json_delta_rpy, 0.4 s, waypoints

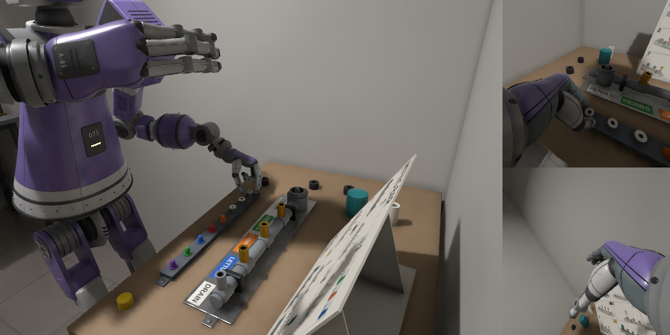R 415 -106 1316, 4 97 -24, 95 4 31, 96, tips 15 -12 123, 21 106 124, 4 106 125, -13 107 122. L 265 317 887, 39 -43 -82, -74 -67 0, 15, tips 15 -26 124, 16 -68 125, 6 -44 74, -10 -40 66. Base. Camera 712 -427 1356, -46 78 -42, 87 49 -4

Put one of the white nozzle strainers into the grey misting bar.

{"right": {"position": {"x": 0.0, "y": -0.3, "z": 0.2}}, "left": {"position": {"x": 0.7, "y": -1.0, "z": -1.0}, "grip": 0.06, "thumb": {"thumb_x": -0.7, "thumb_y": -6.0, "thumb_z": 0.0}, "index": {"index_x": -0.7, "index_y": 6.9, "index_z": 0.1}, "middle": {"middle_x": -0.1, "middle_y": -0.2, "middle_z": -0.1}, "ring": {"ring_x": 1.0, "ring_y": 0.0, "ring_z": -0.4}}, "base": {"forward": -0.6, "left": 0.1, "turn_left": 0.0}}
